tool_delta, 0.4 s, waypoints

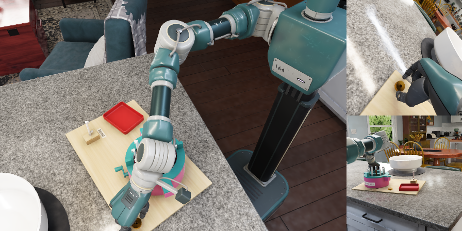R -102 685 234, 0 100 6, -67 4 -74, 20, tips 15 24 125, 15 73 125, 7 45 63, -10 42 56, -22 42 51. Base. Camera 721, 0 75 66, 100 1 0

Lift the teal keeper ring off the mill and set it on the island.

R507509472500504507501t501498500i500498500m500499511r500499507l501499505
